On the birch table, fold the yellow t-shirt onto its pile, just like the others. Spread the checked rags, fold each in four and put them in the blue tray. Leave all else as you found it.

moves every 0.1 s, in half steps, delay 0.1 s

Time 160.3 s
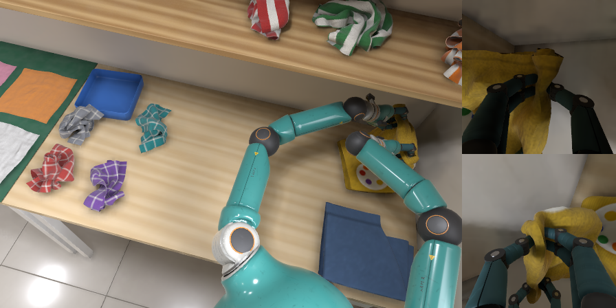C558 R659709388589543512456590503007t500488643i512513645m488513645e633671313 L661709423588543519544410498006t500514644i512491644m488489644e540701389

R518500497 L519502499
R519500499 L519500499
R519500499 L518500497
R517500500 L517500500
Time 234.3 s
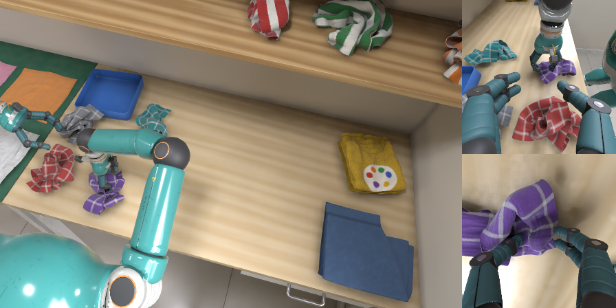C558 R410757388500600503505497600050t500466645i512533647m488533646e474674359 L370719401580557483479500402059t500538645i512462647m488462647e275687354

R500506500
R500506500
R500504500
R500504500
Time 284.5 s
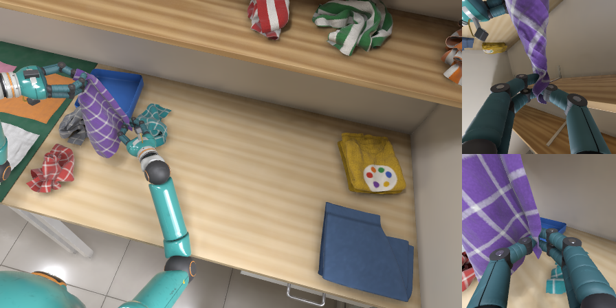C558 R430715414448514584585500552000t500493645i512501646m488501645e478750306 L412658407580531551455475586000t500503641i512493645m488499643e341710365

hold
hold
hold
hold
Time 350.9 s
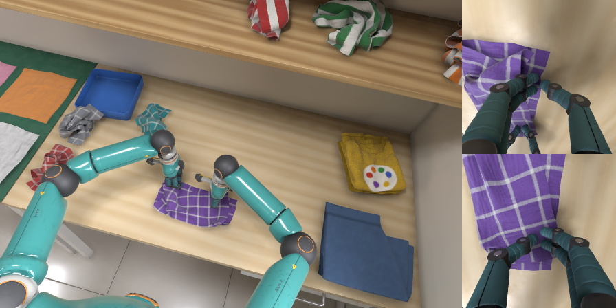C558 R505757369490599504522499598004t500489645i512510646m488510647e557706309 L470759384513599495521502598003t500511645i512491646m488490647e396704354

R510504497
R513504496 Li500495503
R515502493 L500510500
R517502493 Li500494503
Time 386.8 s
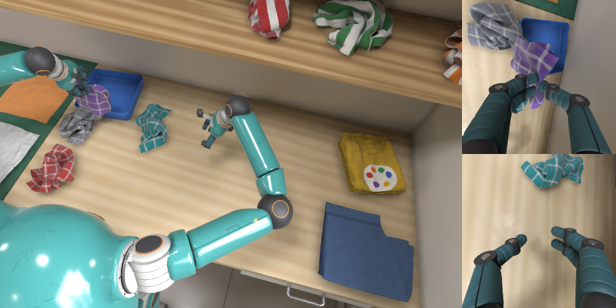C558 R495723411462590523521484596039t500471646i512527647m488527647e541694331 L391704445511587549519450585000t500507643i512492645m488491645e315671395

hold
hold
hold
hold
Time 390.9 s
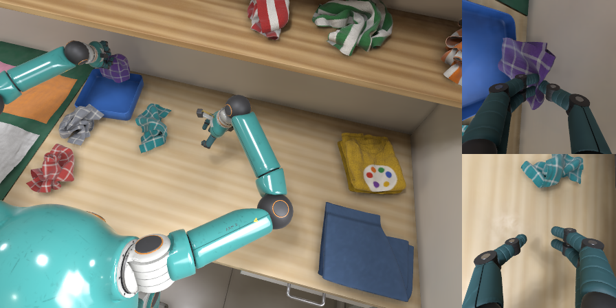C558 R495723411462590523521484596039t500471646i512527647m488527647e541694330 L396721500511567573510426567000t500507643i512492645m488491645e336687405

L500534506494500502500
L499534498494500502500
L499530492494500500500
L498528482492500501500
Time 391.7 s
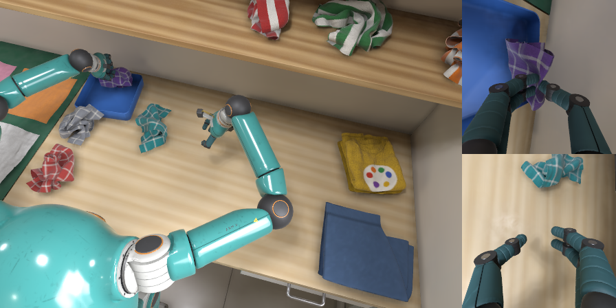C558 R495723411462590523521484596039t500471646i512527647m488527647e541694330 L395734494509577564511436576000t500507643i512492645m488491645e335691405

L495530472484500503500
L497532472484500503500
L495534472484500501500
L495534472484500501500
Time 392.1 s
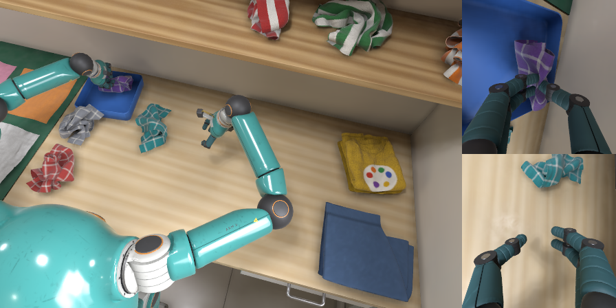C558 R495723411462590523521484596039t500471646i512527647m488527647e541694330 L394742487508584554512445583000t500507643i512492645m488491645e334692405

L495530472484500503500
L498528473484500503500
L498528475486500502500
L497524478488500502500
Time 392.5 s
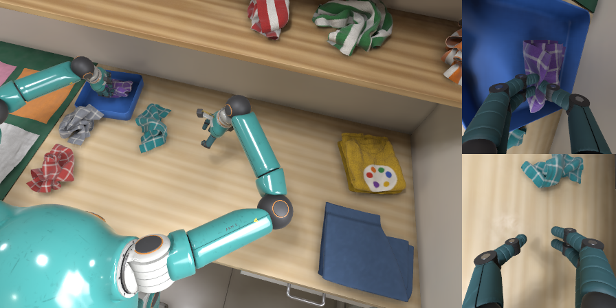C558 R495723411462590523521484596039t500471646i512527647m488527647e541694330 L394748481507589545513455588000t500507643i512492645m488491645e334694405

L495522478490500501500
L496518482492500501500
L497516484492500501500
L497514484492500502500
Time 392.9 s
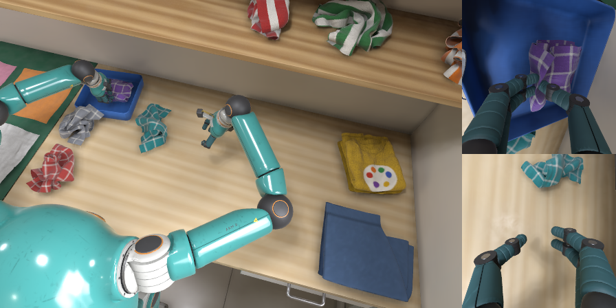C558 R495723411462590523521484596039t500471646i512527647m488527647e541694330 L393752477506592538513461591000t500507643i512493645m488491645e333695405

L498514486494500502500
L498512488496500499500
L498510488496500499500
L499508490496500501500
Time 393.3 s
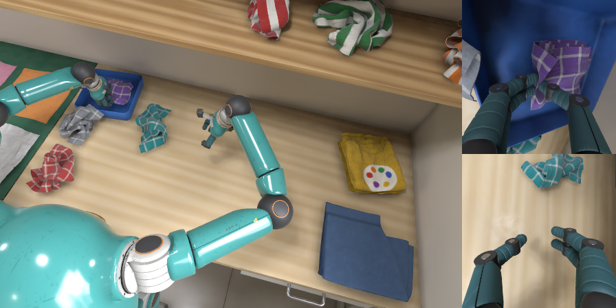C558 R495723411462590523521484596039t500471646i512527647m488527647e541694330 L392755474506594535514465593000t500507643i512493645m488491645e333696404

L499506492
L501504496
hold
Lm500521490
hold
L500500500i500519491
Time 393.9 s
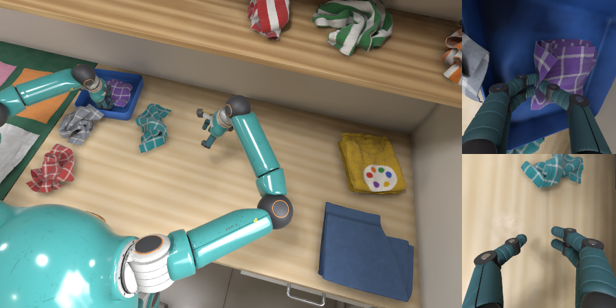C558 R495723411462590523521484596039t500471646i512527647m488527647e541694330 L392756473505594534514466593000t500507643i512493645m488491646e333697404

Lt500477486
hold
L502500499
Li500519490m500521489
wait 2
Lt500479488i500517492m500519491
L501498502t500490495i500507497m500509496
Lt500504501i500496501m500498500
L501496502t500509503i500492502m500494501
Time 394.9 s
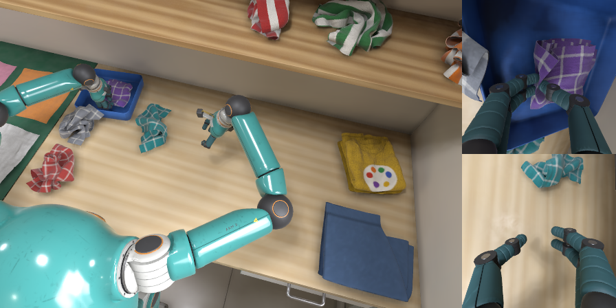C558 R495723411462590523521484596039t500471646i512527647m488527647e541694330 L393756473505594534514466593000t500508643i512492645m488490646e333697404

L500490500496500499500t500512503i500489502m500491501
L499484496494500500500t500508502i500493501m500494501
L498476494492500501500t500505500i500495500m500495500
L496470495490500501500m500498500
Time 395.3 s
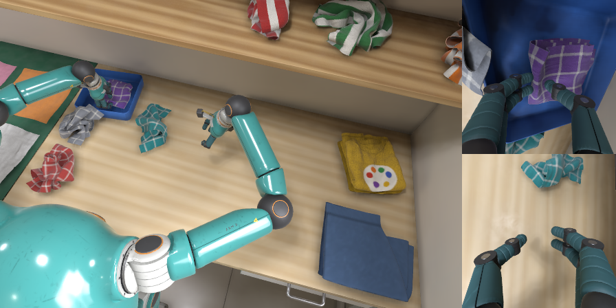C558 R495723411462590523521484596039t500471646i512527647m488527647e541694330 L392753472505595530514469594019t500519646i512483647m488483647e334695405

L496462501490500501500
L492458509
L488454516
L483452524498500501500
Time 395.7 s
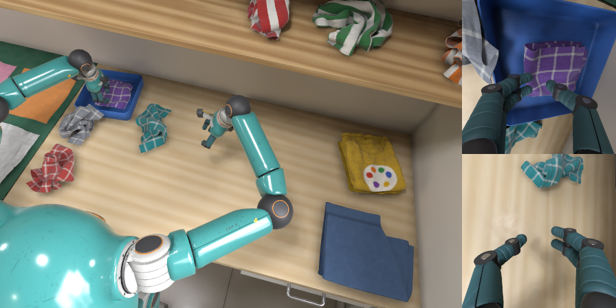C558 R495723411462590523521484596039t500471646i512527647m488527647e541694330 L391744474504596526514474595021t500520646i512481647m488482647e336691405

L482452529
L483456526
L490472516
hold
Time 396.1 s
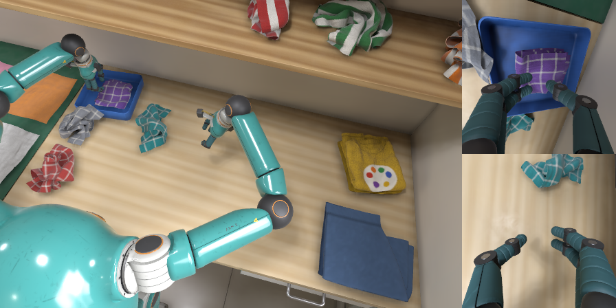C558 R495723411462590523521484596039t500471646i512527647m488527647e541694330 L387735479504597525514475596021t500520646i512481647m488482647e339686406

hold
hold
L512494490500496500500t500501500m500499500
L521488481498490501500t500502500i500498500m500498500
L531484473496488501500
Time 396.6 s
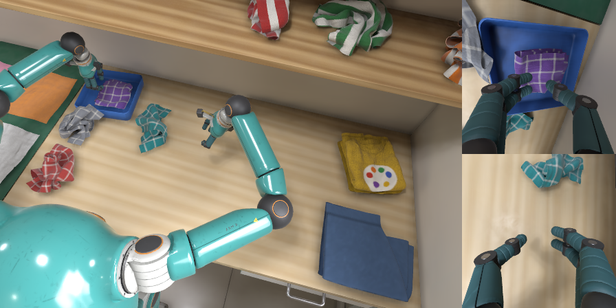C558 R495723411462590523521484596039t500471646i512527647m488527647e541694330 L388734478504597525513475596021t500520646i512481647m488482647e339686406

L536484468496486501500t500502500i500498500m500498500
L542484459496482501500
L547486456494480500500t500502500i500498500m500498500e522484503
L549490451494480500500
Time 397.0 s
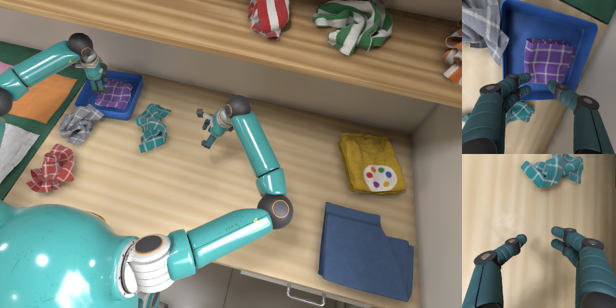C558 R495723411462590523521484596039t500471646i512527647m488527647e541694331 L397730470500597523501477597026t500522646i512479647m488479647e343683406

L552492446494478500500i500498500m500498500
L555494443492478501500t500501500
L556502440491478499500t500501500m500498500
L555510436491478499500t500501500i500499500
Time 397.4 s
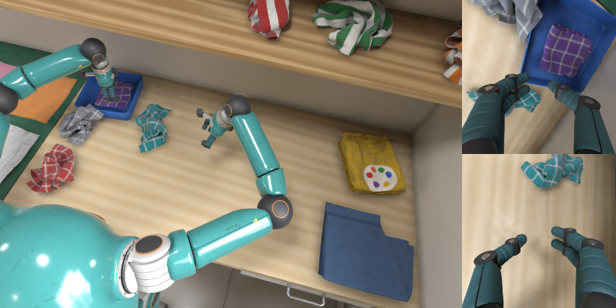C558 R495723411462590524521484596039t500471646i512527647m488527647e541694331 L408729458497599517485483597029t500524646i512477647m488477647e349682407

L555514434491478497500t500501500i500499500
L555518434491478497500
L553524435489478497500t500501500i500499500
L549528436489480497500
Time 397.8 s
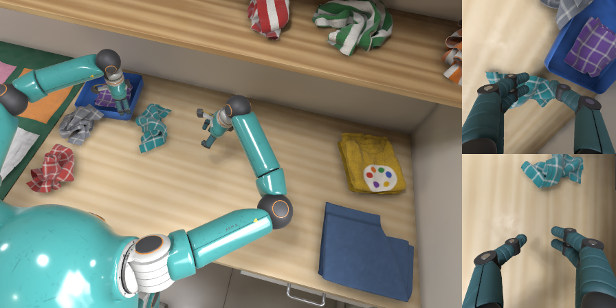C558 R495723411462590523521484596039t500471646i512527647m488527647e541694331 L420733443497599510469490594031t500525646i512476647m488476647e355685407

L546530439490482495500
L543530444492484494500
L538530448492486496500
L530528457492488496500
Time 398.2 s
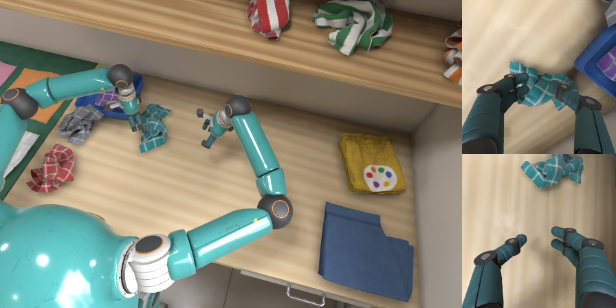C558 R495723411462590523521484596039t500471646i512527647m488527647e541694331 L430739430499600503456497590032t500525646i512476647m488476647e360689407

L524522465492490496500
L513512481
L504506492500498500500
hold
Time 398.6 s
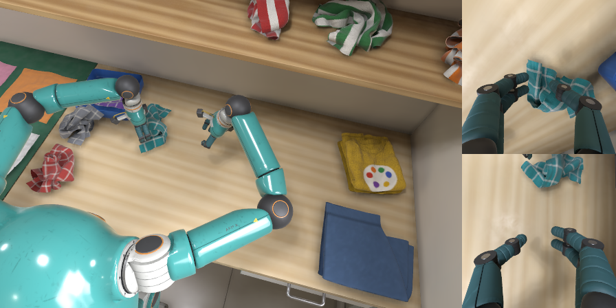C558 R495723411462590523521484596039t500471646i512527647m488527647e541694331 L434743424501600499451502587032t500525646i512476647m488476647e361692407

L500500500
L500504500
L503528491
L507558483497500499500
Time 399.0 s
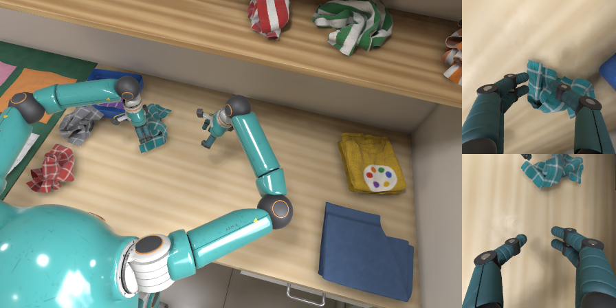C558 R495723411462590523521484596039t500471646i512527647m488527647e541694331 L434743424500600499451501587032t500525646i512476647m488476647e361692407

L506570487
L501566496
L499542498
hold
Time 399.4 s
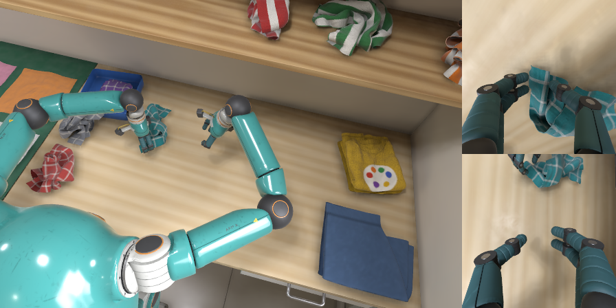C558 R495723411462590523521484596039t500471646i512527647m488527647e541694331 L435758421501600498451502587032t500525646i512476647m488476647e361700406

L500500500
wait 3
L500500500
L500502500
L500504500
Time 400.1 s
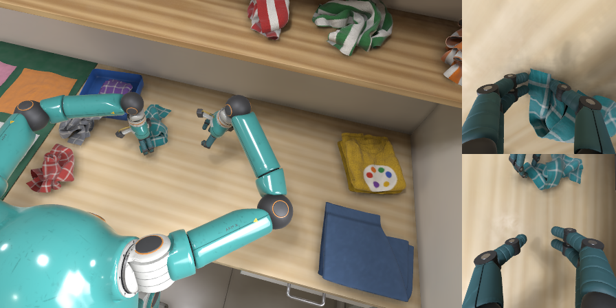C558 R495723411462590523521484596039t500471646i512527647m488527647e541694331 L435759421501600498451502587032t500525646i512476647m488476647e361700406

L500504500
L500504500
L500504500
L500504500t500497499i500502499m500502499
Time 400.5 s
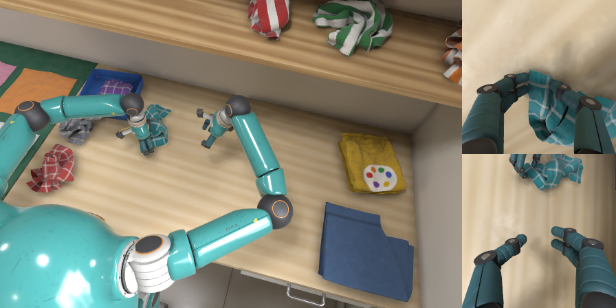C558 R495723411462590523521484596039t500471646i512527647m488527647e541694331 L435759421501600498451502587032t500525646i512476647m488476647e361701406

L499504503t500494499i500505499m500505499
L499504503t500498500i500502500m500502500
L499504503t500492498i500506499m500507499
Lt500500501i500500501m500500501
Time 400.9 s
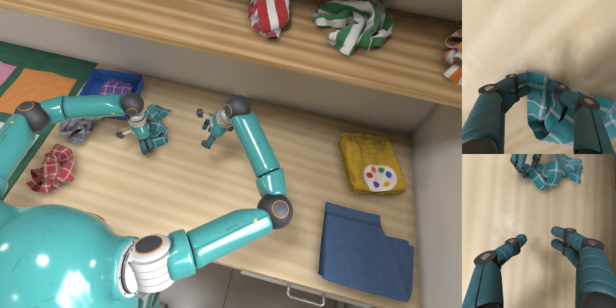C558 R495723411462590523521484596039t500471646i512527647m488527647e541694331 L435760422501600498451502587024t500521645i512479646m488480646e361701406

L499504503t500493498i500505498m500505498
L497502503t500484494i500513496m500513496
Lt500475488i500521492m500521492
L499502503t500478488i500519492m500519492
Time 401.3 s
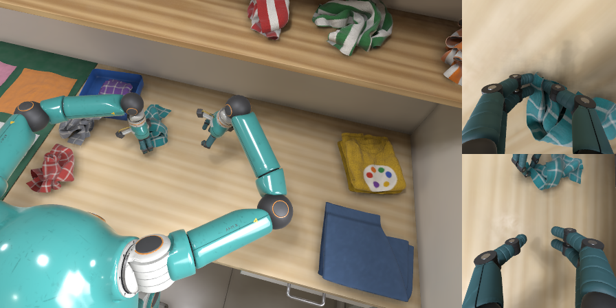C558 R495723411462590523521484596039t500471646i512527647m488527647e541694331 L435760422501600498451502587001t500507640i512489643m488489644e361701406

L499502503t500485493i500514495m500515494
L497502505t500484493i500515495
Lt500484492i500515494m500516494
L499504503t500482490i500517492m500518492
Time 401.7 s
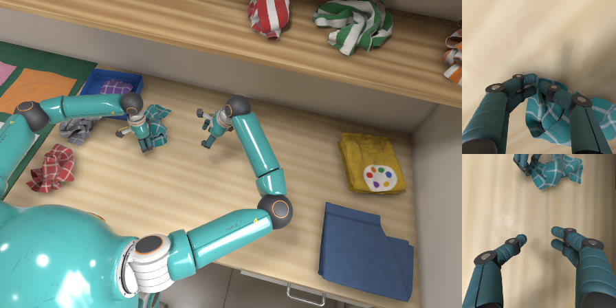C558 R495723411462590523521484596039t500471646i512527647m488527647e541694331 L434760423501600498451502587000t500507641i512489644m488489644e361701406

L499504503t500481490i500518492m500519492
L497504505
Lt500481489
Lt500480488i500519491m500519491
L499504503
hold
L499502503
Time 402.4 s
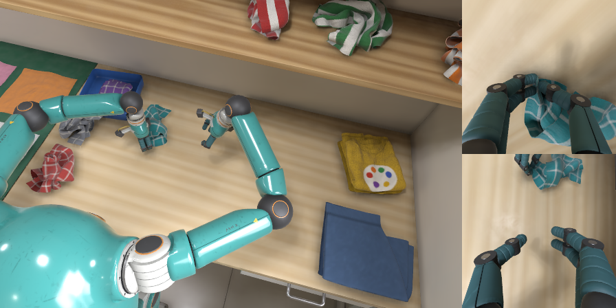C558 R495723411462590523521484596039t500471646i512527647m488527647e541694331 L434760423501600498451502587000t500507642i512490645m488490645e360701406

hold
L498504501
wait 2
L500496500
L500488500
L500480500
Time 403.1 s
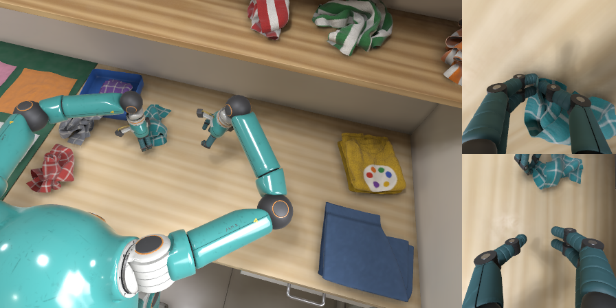C558 R495723411462590523521484596039t500471646i512527647m488527647e541694331 L434759423501600498451502587000t500507642i512490644m488490645e360700407

L499474498
L499470498
L499468498
L499466496
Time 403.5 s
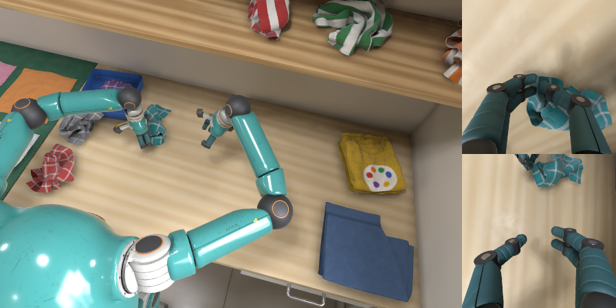C558 R495723411462590523521484596039t500471646i512527647m488527647e541694331 L434753423501600498451502587000t500507642i512490644m488490645e360697407

L499462496
L501456496500502500500
L500452494501502502500
L498448494505504503500
